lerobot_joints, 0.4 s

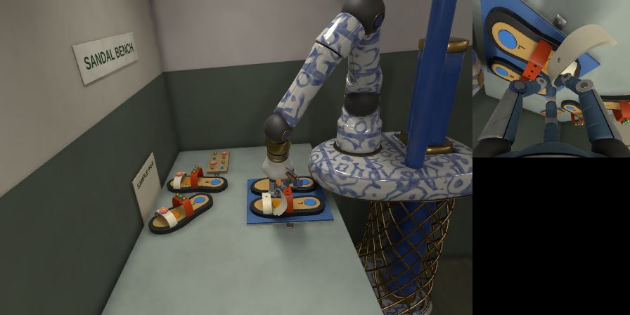R joints -73 34 -38 123 7 41 29, 352 163 111, 1 -33 -94, 100 6 -1, 0, tips 0 -7 145, 10 5 146, -6 3 146. Torso joints 571. Base. Camera 403 989 638, 7 -89 -44, -100 -4 -9
{"j1.pos": -72.7, "j2.pos": 33.8, "j3.pos": -38.3, "j4.pos": 122.8, "j5.pos": 6.7, "j6.pos": 41.4, "j7.pos": 28.7, "grip.pos": 0, "thumb_x.pos": 0.0, "thumb_y.pos": -7.1, "thumb_z.pos": 145.2, "index_x.pos": 9.5, "index_y.pos": 5.3, "index_z.pos": 145.7, "middle_x.pos": -5.7, "middle_y.pos": 3.0, "middle_z.pos": 145.5, "t1.pos": 571.5, "forward.pos": 0.0, "left.pos": 0.0, "turn_left.pos": 0.0}

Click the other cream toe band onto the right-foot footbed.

{"j1.pos": -42.5, "j2.pos": 43.8, "j3.pos": -31.3, "j4.pos": 107.1, "j5.pos": 9.5, "j6.pos": 66.9, "j7.pos": -1.8, "grip.pos": 3, "thumb_x.pos": 0.0, "thumb_y.pos": 5.6, "thumb_z.pos": 137.5, "index_x.pos": -10.0, "index_y.pos": -6.0, "index_z.pos": 132.3, "middle_x.pos": 12.2, "middle_y.pos": -5.7, "middle_z.pos": 133.1, "t1.pos": 570.9, "forward.pos": -0.1, "left.pos": 0.0, "turn_left.pos": 0.0}
